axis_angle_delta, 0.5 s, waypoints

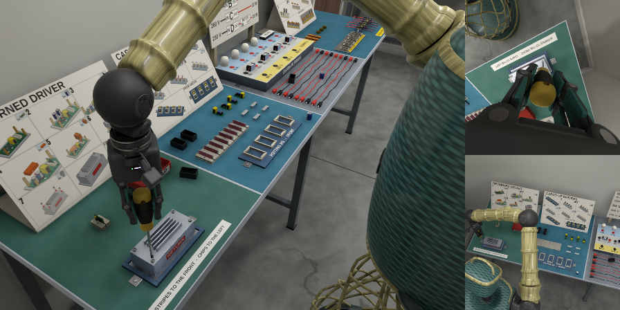R 562 311 222, 0 0 -100, 69 73 0, 31. Base. Camera 197 647 726, 37 -69 -62, -87 -49 3

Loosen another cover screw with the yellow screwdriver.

position: -0.1 0.0 -0.2; rotation: 0.02 0.00 -1.00 4.2; gripper: 2.5
